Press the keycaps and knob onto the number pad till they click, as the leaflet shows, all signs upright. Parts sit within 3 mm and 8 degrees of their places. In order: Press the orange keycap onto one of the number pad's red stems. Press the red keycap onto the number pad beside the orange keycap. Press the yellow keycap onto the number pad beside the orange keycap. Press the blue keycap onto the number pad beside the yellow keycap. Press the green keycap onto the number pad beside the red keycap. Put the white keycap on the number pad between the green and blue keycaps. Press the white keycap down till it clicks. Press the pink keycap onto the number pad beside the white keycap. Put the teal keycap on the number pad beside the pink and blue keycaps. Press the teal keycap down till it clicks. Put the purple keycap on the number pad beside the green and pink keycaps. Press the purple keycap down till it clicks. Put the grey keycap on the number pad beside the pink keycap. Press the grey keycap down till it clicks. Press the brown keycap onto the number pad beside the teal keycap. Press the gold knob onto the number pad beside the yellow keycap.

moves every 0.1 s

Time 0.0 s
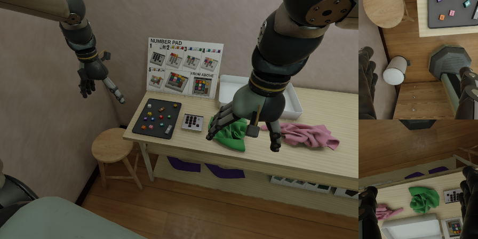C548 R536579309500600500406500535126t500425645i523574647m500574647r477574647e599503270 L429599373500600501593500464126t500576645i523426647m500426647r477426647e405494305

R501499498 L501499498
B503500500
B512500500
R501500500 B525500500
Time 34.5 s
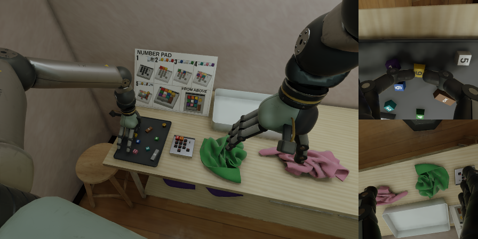C548 R546579302500600500406500535126t500425645i523574647m500574647r477574647e605495256 L446659372498600495531506595010t500515629i523404634m500488631r477403634e404549330

Li500507505
Li500507504
L501498498i500507504r500502501
L503489498i500507504
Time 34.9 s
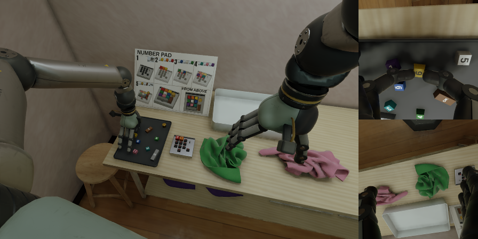C548 R546579301500600500406500535126t500425645i523574647m500574647r477574647e605495256 L446659372498600495531506595010t500515629i523412640m500488631r477408638e404549330

L507480498
L518476496500499500500i500504502r500504502
L531478493500498500500r500505503
L546480492500497500500r500506503
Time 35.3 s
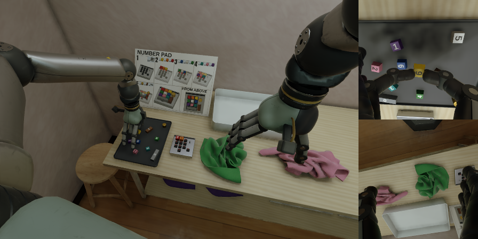C548 R547579301500600500406500535126t500425645i523574647m500574647r477574647e606495256 L454650371498600495530505595010t500515629i523418643m500488631r477412640e406545331

L557484490500497501500r500505503
L566489489500497500500e547496518
L571494487500497500500e552498517
L566499488500497500500e552502513
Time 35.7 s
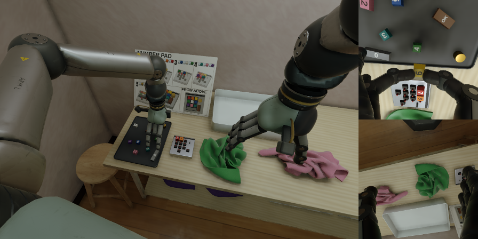C548 R546580301500600500406500535126t500425645i523574647m500574647r477574647e605495256 L481646366498600495525505597010t500515629i523418643m500488631r477416643e424544337

L561502488500497500500
L549505491500497499500
L536508493
L521510495
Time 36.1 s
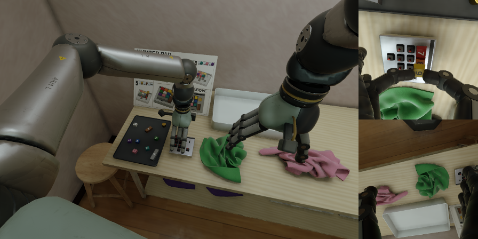C548 R546578301500600500406500535126t500425645i523574647m500574647r477574647e605495255 L503647363499600494521506597010t500515629i523418643m500488631r477417643e442546340

L510510497501499500500
L503506499
hold
hold
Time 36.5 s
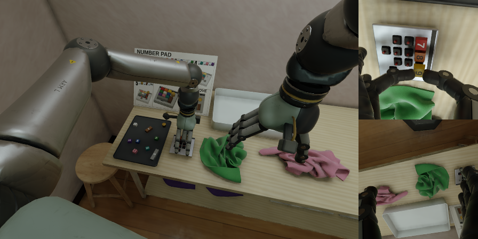C548 R546579301500600500406500535126t500425645i523574647m500574647r477574647e605495255 L506650362499600495521505598010t500515629i523418643m500488631r477417643e445548340

hold
hold
L500500499
L500502499500501499500
L499503498
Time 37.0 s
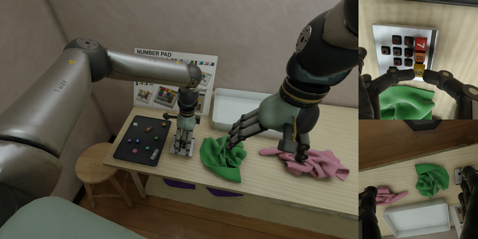C548 R546579301500600500406500535126t500425645i523574647m500574647r477574647e605495255 L506650362499600495521505598010t500515629i523418643m500488631r477417643e444548340

L499504499500500500500
L500503499
L500503499
L500502499
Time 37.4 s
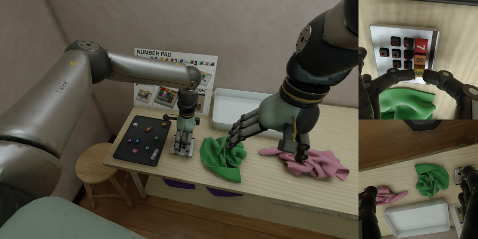C548 R546579301500600500406500535126t500425645i523574647m500574647r477574647e605495255 L506652362499600495521505598010t500515629i523418643m500488631r477417643e445549340

L500503499
L500503499
L499504499
L500504499
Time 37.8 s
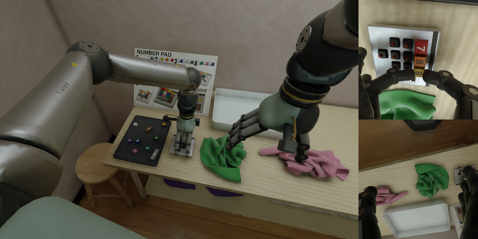C548 R546579301500600500406500535126t500425645i523574647m500574647r477574647e605495256 L506653362499600495521505598010t500515629i523418643m500488630r477417643e445550341

hold
L500499499
hold
hold
